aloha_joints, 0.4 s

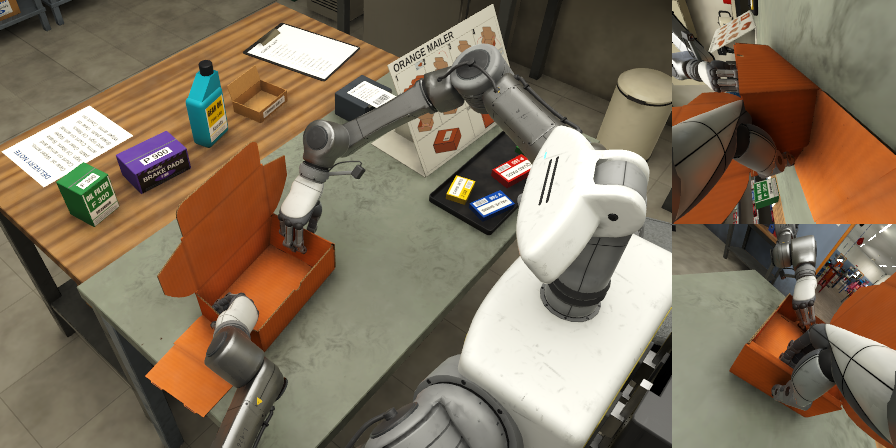R joints 81 50 -108 77 -28 45 87, 625 -122 64, -1 3 -100, -13 99 3, 20, tips 15 31 134, 25 67 135, 7 66 135, -11 48 68. L joints 29 47 -59 115 6 -40 -12, 629 126 29, 76 12 -64, -15 99 1, 0, tips 17 -41 134, 25 -53 135, 3 -55 134, -12 -56 131. Torso joints 713. Base. Camera -33 510 1087, 46 -51 -73, -75 -66 -1
[0.507, 0.813, -1.031, 2.011, 0.102, -0.691, -0.215, 0.00, 0.017, -0.041, 0.134, 0.025, -0.053, 0.135, 0.003, -0.055, 0.134, -0.012, -0.056, 0.131, 1.413, 0.877, -1.883, 1.343, -0.493, 0.777, 1.520, 0.19, 0.015, 0.031, 0.134, 0.025, 0.067, 0.135, 0.007, 0.066, 0.135, -0.011, 0.048, 0.068, 0.713, 0.000, 0.000, 0.000]

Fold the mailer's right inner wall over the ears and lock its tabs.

[0.491, 0.809, -1.022, 2.000, 0.081, -0.673, -0.216, 0.00, 0.020, -0.085, 0.109, 0.018, -0.027, 0.121, 0.005, -0.043, 0.127, -0.011, -0.049, 0.128, 1.406, 0.878, -1.881, 1.343, -0.492, 0.772, 1.517, 0.00, 0.017, 0.054, 0.126, 0.024, 0.057, 0.131, 0.006, 0.054, 0.130, -0.011, 0.046, 0.066, 0.713, 0.000, 0.000, 0.000]
